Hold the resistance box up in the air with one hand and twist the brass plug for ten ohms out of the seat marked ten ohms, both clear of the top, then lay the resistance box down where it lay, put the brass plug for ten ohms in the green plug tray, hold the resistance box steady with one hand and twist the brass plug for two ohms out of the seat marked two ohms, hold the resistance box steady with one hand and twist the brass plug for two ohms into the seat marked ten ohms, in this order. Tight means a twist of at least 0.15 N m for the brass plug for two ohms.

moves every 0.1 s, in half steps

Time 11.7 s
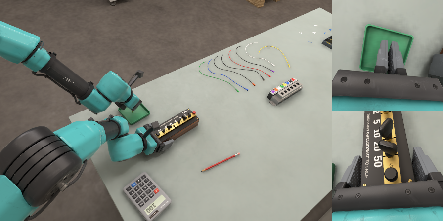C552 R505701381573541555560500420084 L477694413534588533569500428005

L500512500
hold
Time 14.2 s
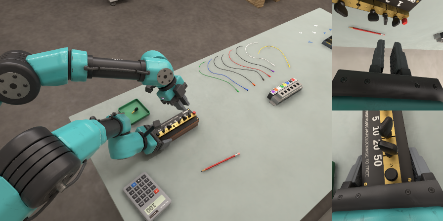C552 R504701380571547553560500420070 L524671392558578479552485584015

R500500500500500500460 L535542483449474491500
R500500500500500500490 L518538492471488497500
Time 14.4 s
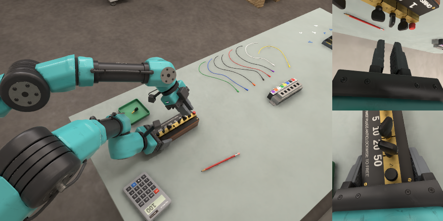C552 R504701380571547553560500420070 L528675391562573471544497590015

R500500500500500500490 L507526500488494500500
R500500500500500500490
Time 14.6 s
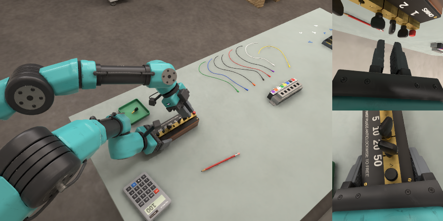C552 R504701380571547553560500420070 L528677391562572470543500590015

hold
hold
L500502500
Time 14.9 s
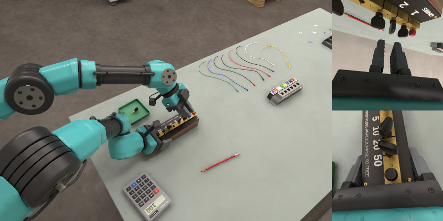C552 R504701381571547553560500420070 L528677391562572470543500590015

hold
hold
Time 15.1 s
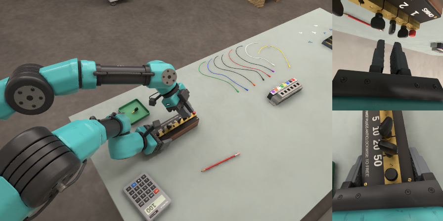C552 R504701381571547553560500420070 L528677391562572470543500590015

hold
L500506500
L502510501
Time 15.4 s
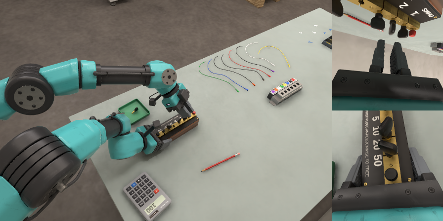C552 R504701381571547553560500420070 L528678391562572470543500590015

L503510502
L503506502
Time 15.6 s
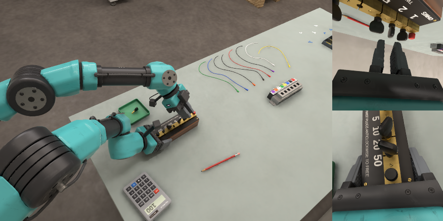C552 R504701381571547553560500420070 L529679391562572470543500590015

L502510501
L500516500
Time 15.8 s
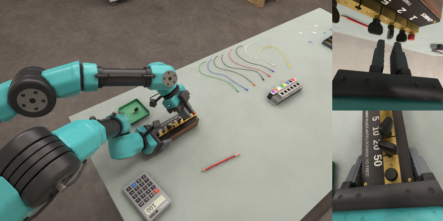C552 R504701381571547553560500420070 L529680391562572470543500590015

L500514500
L500508500500500500495
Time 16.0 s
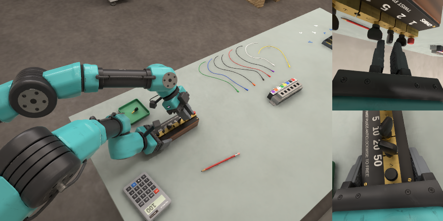C552 R504701381571547553560500420070 L529682391562572470543500590015

hold
hold
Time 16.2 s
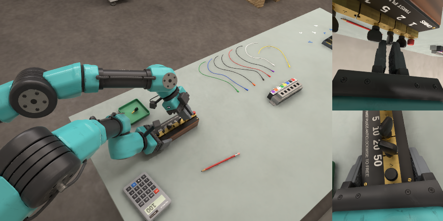C552 R504701381571546553560500420070 L529682391562572470543500590009

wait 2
L500502500
L498504499
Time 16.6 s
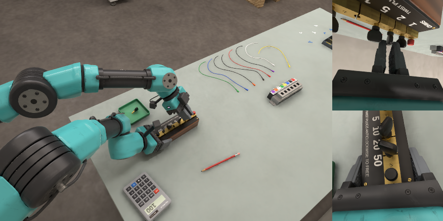C552 R504701381571546553560500420070 L529682391562572470543500590009

hold
L499500502500500500490
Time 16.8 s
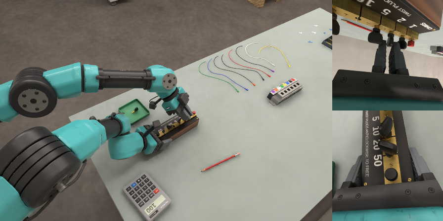C552 R504701381571546553560500420070 L529683391562572470543500590009

hold
hold
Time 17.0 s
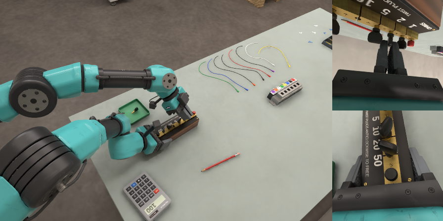C552 R504701381571546553560500420070 L529682391562572470543500590005

hold
hold
hold
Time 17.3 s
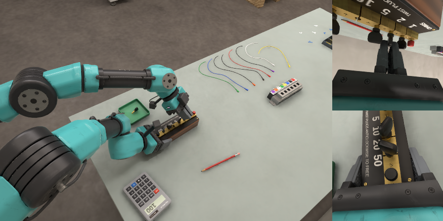C552 R504701381571546553560500420070 L529682391562572470543500590005

L502500501500488500500
L501500503500476500500
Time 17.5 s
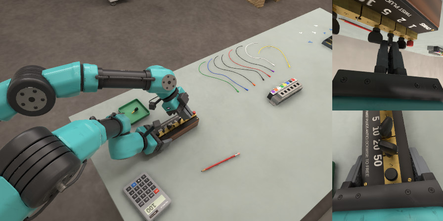C552 R505701381571546553560500420070 L529682391564572474538500593005

L501500503500472500500
L501500503500470500500
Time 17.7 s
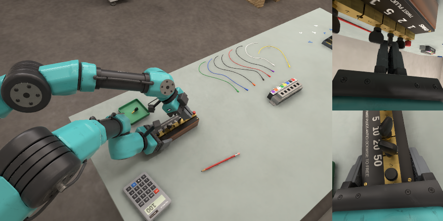C552 R505701381571546553560500420070 L529682391567572481528500596005

L501500503500470500500
L500500504500470500500
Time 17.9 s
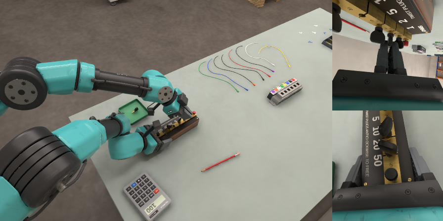C552 R504701381571546553560500420070 L529682392568572489516499599005

L500500504499470502500
L501500503499474502500
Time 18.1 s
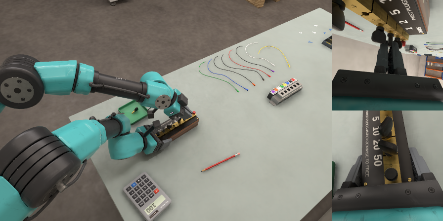C552 R504701381571546553560500420070 L529682392569573496506500600005

L502496501500484500500
L500492500
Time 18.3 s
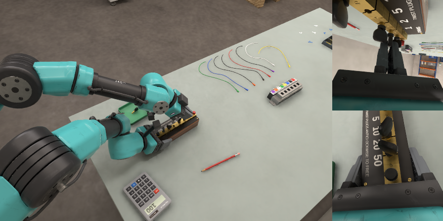C552 R504701381571546553560500420070 L529682392569572499501500600005

L500484500
L500474500
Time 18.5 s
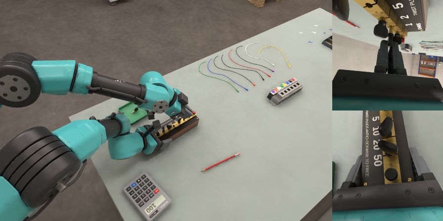C552 R504701381571546553560500420070 L529680392569572499501500600005

L500464500
L500460500
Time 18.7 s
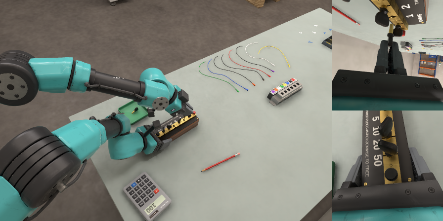C552 R504701381571546553560500420070 L529676392569572499501500600005

L498466496500502500500
L491476492500506500500
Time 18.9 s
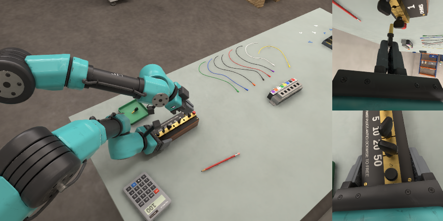C552 R504701381571546553560500420070 L528672392569572499502500600005

L478488482500516500500
L467496474500526500500
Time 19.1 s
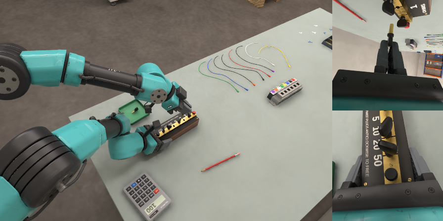C552 R504701381571546553560500420070 L525671390569572494509500600005

L463500469500528500500
L464500470498528499500
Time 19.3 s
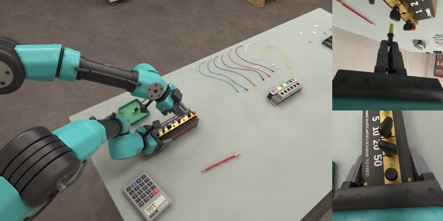C552 R504701381571546553560500420070 L521671386568572487520499598005

L475504479497520501500
L485506489499510502500
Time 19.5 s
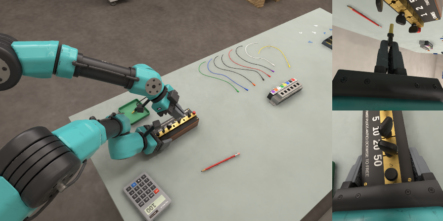C552 R504701381571546553560500420070 L519672384567572482526500597005

hold
L498502499500502500500
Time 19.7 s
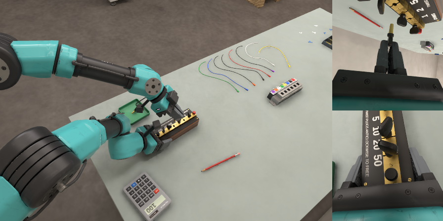C552 R504701381571546553560500420070 L519672384567572482527500596005

hold
hold
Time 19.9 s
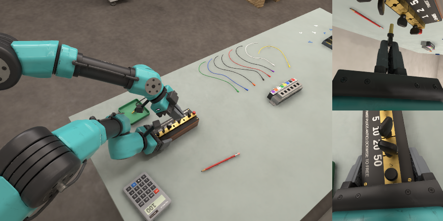C552 R504701381571546553560500420070 L519672384567572481527500596005

L500508500
L500518500
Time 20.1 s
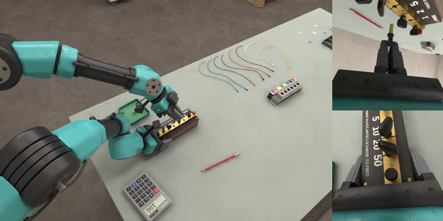C552 R504701381571546553560500420070 L519673384567572481527500596005

L499524502
L501524503
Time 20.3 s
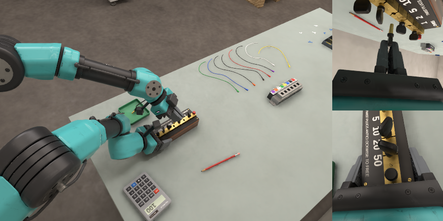C552 R504701381571546553560500420070 L519676384567572481527500596005

L502522501
L501520498
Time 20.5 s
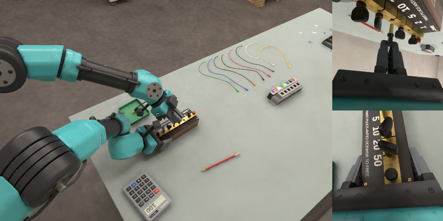C552 R504701381571546553560500420070 L519678384567572481527500596005

L500516500
L500512500
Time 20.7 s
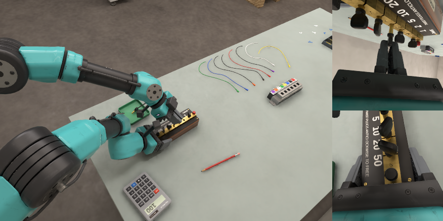C552 R504701381571546553560500420070 L519680384567572481527500596005

L500506500
hold
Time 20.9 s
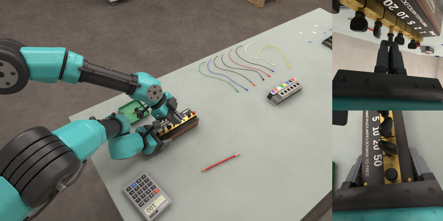C552 R504701381571546553560500420070 L519681384567572481527500596005

hold
L500504500
L500510500
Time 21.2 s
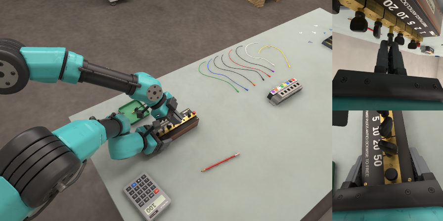C552 R504701381571546553560500420070 L519681384567572481527500596005

L500512500
L500510500
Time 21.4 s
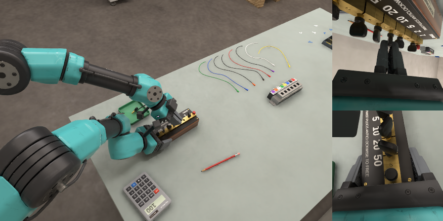C552 R504701381571546553560500420070 L519682384567572481527500596005

hold
L500504500500502500500
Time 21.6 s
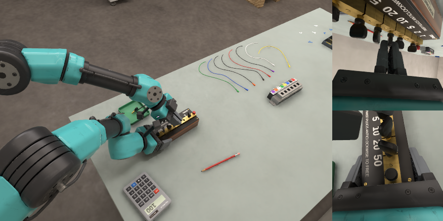C552 R504701381571546553560500420070 L519682384567572481527500596005

L499504497500514500500
L499504497500528500500
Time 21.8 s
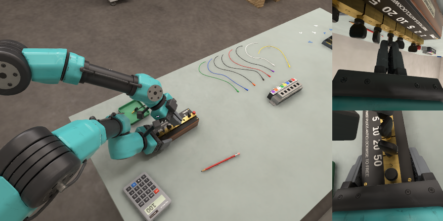C552 R504701381571546553560500420070 L519682384566572478531500595005

L498504496500536500500
L498504496500538500500
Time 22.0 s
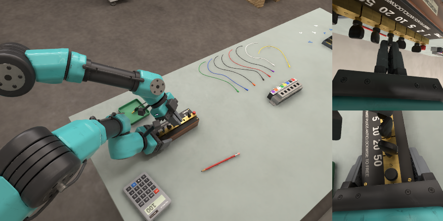C552 R504701381571546553559500420070 L518682383563572470543500590005

L498504496500540500500
L498504496500540500500
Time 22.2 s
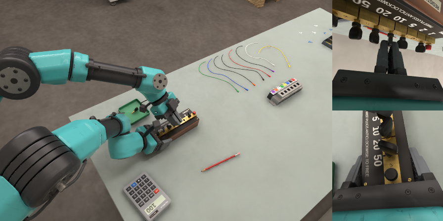C552 R504701381571546553559500419070 L518682383558572462555500583005

L498504496500538500500
L497504498500536500500
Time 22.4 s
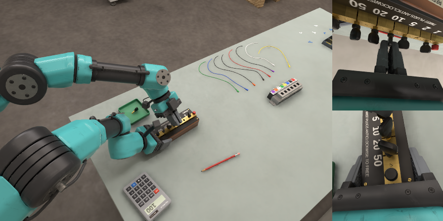C552 R504701381571546553559500420070 L518683383552572454567500575005

L498504499500522500500
hold
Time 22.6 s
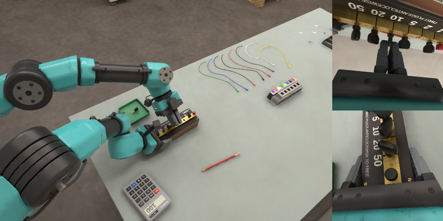C552 R504701381571546552559500419070 L518683382548572450572500569005

L500500500
L500496500
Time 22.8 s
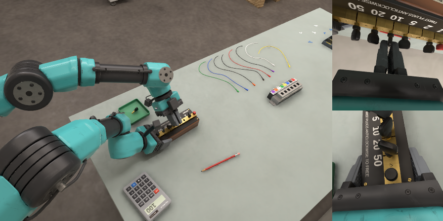C552 R505701381571546552559500419070 L518683382548572450572500569005

hold
hold
hold
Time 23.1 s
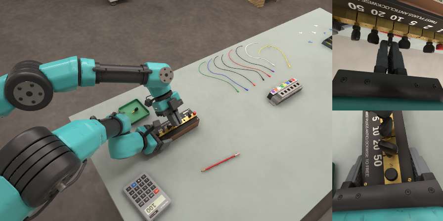C552 R505701381572546552559500419070 L518683382548572450572500569005

L497496501500504500510
L497496501500504500504
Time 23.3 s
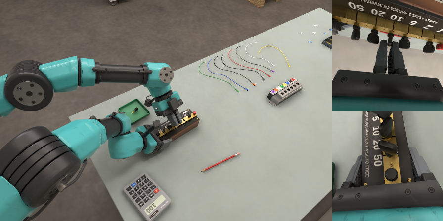C552 R505701381571546552559500419070 L518682382547572449573500569010

hold
hold
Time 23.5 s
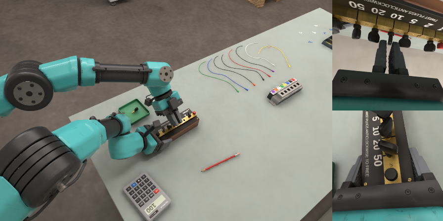C552 R505701381571546553559500420070 L518682382547572449573500568009

L500498500
L500494500
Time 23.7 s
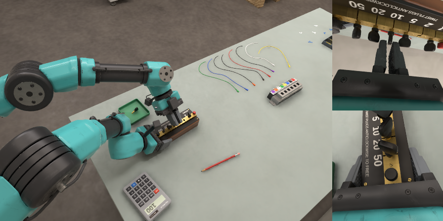C552 R505701381571546553560500420070 L518682382547572449574500568009

L500484500
L500474500
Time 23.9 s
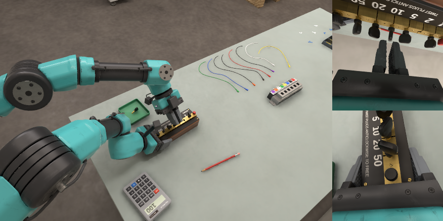C552 R505701381571546553560500420070 L518679382547572449574500568009

R500500500499500502524 L499460502
L497444501
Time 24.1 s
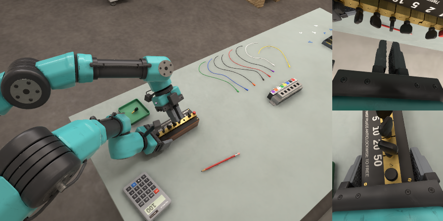C552 R505701381571547553560500420080 L517674383547572449574500568009

L488432500500500500540
L474424501500500500540
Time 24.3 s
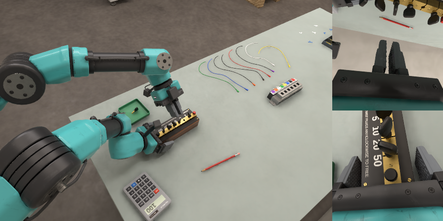C552 R505701380571547553560500420094 L516667383547572449574500568013

R495496497 L460426502500500500540
R491488492 L448432502500502500540
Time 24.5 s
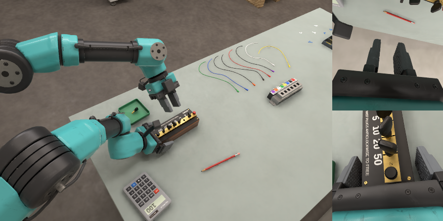C552 R504701380571547553560500420094 L511659383547572449574500568031

R480478486 L441446502500502500540
R469466477 L435458504500500500540
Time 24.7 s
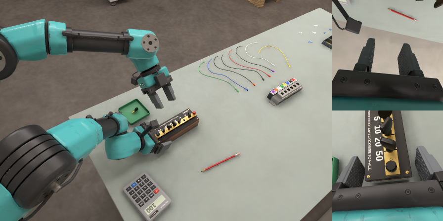C552 R501698378571547553560500420094 L504653383547572449574500567049

R457460470 L441472502500500500540
R451456465 L454486503500500500540
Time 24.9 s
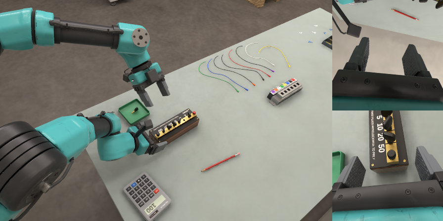C552 R496693375571547553560500420094 L498651383547572449574500568067

R453462466 L471494502
R463472472
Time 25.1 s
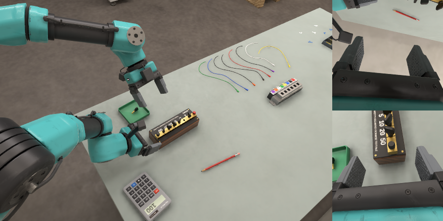C552 R491689371571547553560500420094 L495650384547572449574499568085

R476484481 L497500501
R488494493
